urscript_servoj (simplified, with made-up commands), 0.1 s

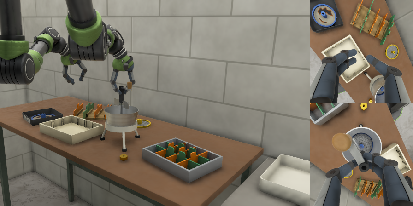R joints -54 35 62 -36 -86 -110, 488 240 236, -4 0 -100, -95 30 3, 6, tips 0 -10 144, 12 13 145, -12 12 146. L joints 54 -10 121 44 -78 103, 390 505 252, 29 25 -92, 92 -36 19, 22, tips 0 20 145, 12 -19 147, -12 -19 147. Torso joints 834. Base. Camera -125 -812 497, 58 77 -25, 80 -59 3
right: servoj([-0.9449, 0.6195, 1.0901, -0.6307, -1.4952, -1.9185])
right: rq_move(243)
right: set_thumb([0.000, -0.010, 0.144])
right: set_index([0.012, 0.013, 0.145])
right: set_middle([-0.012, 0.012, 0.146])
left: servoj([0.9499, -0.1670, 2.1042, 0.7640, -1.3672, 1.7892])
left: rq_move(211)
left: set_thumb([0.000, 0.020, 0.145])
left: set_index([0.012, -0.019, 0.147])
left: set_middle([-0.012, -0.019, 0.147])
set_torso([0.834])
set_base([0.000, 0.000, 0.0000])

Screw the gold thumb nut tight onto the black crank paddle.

right: servoj([-0.9447, 0.6172, 1.0826, -0.6314, -1.4870, -1.9128])
right: rq_move(255)
right: set_thumb([0.000, 0.018, 0.127])
right: set_index([0.012, -0.013, 0.130])
right: set_middle([-0.012, -0.011, 0.134])
left: rq_move(210)
set_base([0.000, 0.000, 0.0001])
